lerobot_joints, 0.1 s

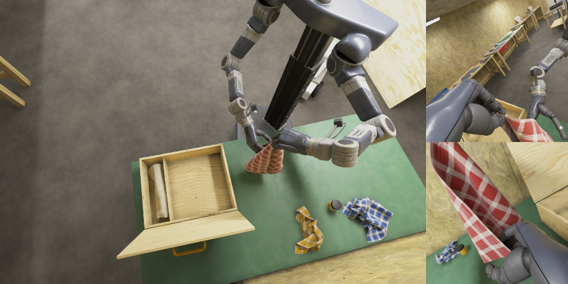R joints 3 39 -55 72 80 -41 22, 456 216 1055, -45 79 -42, 87 49 0, 27, tips 15 26 124, 21 69 125, 4 68 125, -12 69 122, -27 71 109. L joints 58 87 -59 69 125 -89 -49, 515 255 1272, 2 -32 -95, -34 89 -31, 0, tips 14 -40 125, 21 -50 126, 4 -47 125, -12 -47 121, -28 -49 110. Torso joints 698. Base. Camera 923 337 2060, -26 -29 -92, -73 68 0
{"right_j1.pos": 3.3, "right_j2.pos": 39.4, "right_j3.pos": -54.7, "right_j4.pos": 72.5, "right_j5.pos": 80.3, "right_j6.pos": -40.8, "right_j7.pos": 21.8, "right_grip.pos": 28, "right_thumb_x.pos": 15.1, "right_thumb_y.pos": 25.8, "right_thumb_z.pos": 124.2, "right_index_x.pos": 20.7, "right_index_y.pos": 68.5, "right_index_z.pos": 125.3, "right_middle_x.pos": 3.9, "right_middle_y.pos": 67.9, "right_middle_z.pos": 125.1, "right_ring_x.pos": -12.5, "right_ring_y.pos": 68.5, "right_ring_z.pos": 121.7, "right_little_x.pos": -27.4, "right_little_y.pos": 70.6, "right_little_z.pos": 109.2, "left_j1.pos": 58.3, "left_j2.pos": 86.9, "left_j3.pos": -59.3, "left_j4.pos": 69.1, "left_j5.pos": 124.5, "left_j6.pos": -89.3, "left_j7.pos": -49.1, "left_grip.pos": 0, "left_thumb_x.pos": 14.3, "left_thumb_y.pos": -39.6, "left_thumb_z.pos": 124.7, "left_index_x.pos": 21.4, "left_index_y.pos": -50.3, "left_index_z.pos": 125.6, "left_middle_x.pos": 4.0, "left_middle_y.pos": -47.5, "left_middle_z.pos": 125.2, "left_ring_x.pos": -12.5, "left_ring_y.pos": -46.8, "left_ring_z.pos": 121.4, "left_little_x.pos": -28.0, "left_little_y.pos": -49.1, "left_little_z.pos": 109.6, "t1.pos": 697.9, "forward.pos": 0.0, "left.pos": 0.0, "turn_left.pos": 0.0}

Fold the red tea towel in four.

{"right_j1.pos": 3.4, "right_j2.pos": 39.4, "right_j3.pos": -54.7, "right_j4.pos": 72.5, "right_j5.pos": 80.3, "right_j6.pos": -40.8, "right_j7.pos": 21.8, "right_grip.pos": 29, "right_thumb_x.pos": 15.2, "right_thumb_y.pos": 25.6, "right_thumb_z.pos": 124.3, "right_index_x.pos": 20.6, "right_index_y.pos": 68.3, "right_index_z.pos": 126.0, "right_middle_x.pos": 3.8, "right_middle_y.pos": 68.3, "right_middle_z.pos": 125.2, "right_ring_x.pos": -12.5, "right_ring_y.pos": 68.6, "right_ring_z.pos": 121.6, "right_little_x.pos": -27.4, "right_little_y.pos": 70.8, "right_little_z.pos": 109.3, "left_j1.pos": 58.3, "left_j2.pos": 86.9, "left_j3.pos": -59.3, "left_j4.pos": 69.1, "left_j5.pos": 124.5, "left_j6.pos": -89.3, "left_j7.pos": -49.1, "left_grip.pos": 0, "left_thumb_x.pos": 17.9, "left_thumb_y.pos": -63.4, "left_thumb_z.pos": 114.5, "left_index_x.pos": 19.6, "left_index_y.pos": -36.7, "left_index_z.pos": 119.7, "left_middle_x.pos": 4.7, "left_middle_y.pos": -41.1, "left_middle_z.pos": 121.7, "left_ring_x.pos": -12.4, "left_ring_y.pos": -47.2, "left_ring_z.pos": 121.1, "left_little_x.pos": -28.0, "left_little_y.pos": -49.1, "left_little_z.pos": 109.6, "t1.pos": 697.9, "forward.pos": 0.1, "left.pos": -0.1, "turn_left.pos": 0.0}
